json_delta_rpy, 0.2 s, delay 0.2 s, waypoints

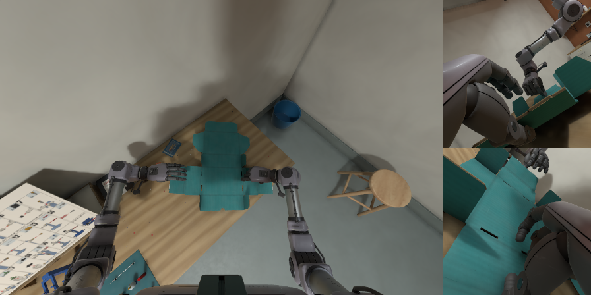R 358 -140 13, 6 35 -93, 13 93 36, 28, tips 16 17 108, 24 76 109, 5 44 74, -11 40 66, -27 37 60. L 348 203 101, 1 -71 -71, -1 71 -71, 52, tips 15 -19 126, 24 -83 127, 5 -89 126, -15 -91 121, -37 -90 109. Base. Head 0 69. Camera 216 0 851, 36 0 -93, 0 -100 0

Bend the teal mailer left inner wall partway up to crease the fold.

{"right": {"position": {"x": -3.1, "y": 0.3, "z": -5.8}, "rotation": {"roll": 1.1, "pitch": 0.3, "yaw": -0.2}, "grip": 0.33, "thumb": {"thumb_x": 1.5, "thumb_y": -3.8, "thumb_z": 0.0}, "index": {"index_x": 0.0, "index_y": 0.1, "index_z": 0.0}, "middle": {"middle_x": 0.0, "middle_y": 0.0, "middle_z": -0.1}, "ring": {"ring_x": 0.0, "ring_y": 0.0, "ring_z": 0.8}, "little": {"little_x": 0.0, "little_y": 0.0, "little_z": 0.8}}, "left": {"position": {"x": -1.8, "y": 5.5, "z": -3.7}, "rotation": {"roll": 0.0, "pitch": 0.1, "yaw": 0.0}, "grip": 0.62, "thumb": {"thumb_x": -0.4, "thumb_y": 9.4, "thumb_z": -1.4}, "index": {"index_x": 0.0, "index_y": 0.6, "index_z": -2.3}, "middle": {"middle_x": 0.0, "middle_y": 5.0, "middle_z": -1.0}, "ring": {"ring_x": 1.0, "ring_y": 9.0, "ring_z": 0.0}, "little": {"little_x": 1.3, "little_y": 6.6, "little_z": 0.8}}, "base": {"forward": -0.1, "left": 0.2, "turn_left": 0.0}, "head": {"pan": -0.1, "tilt": 0.0}}
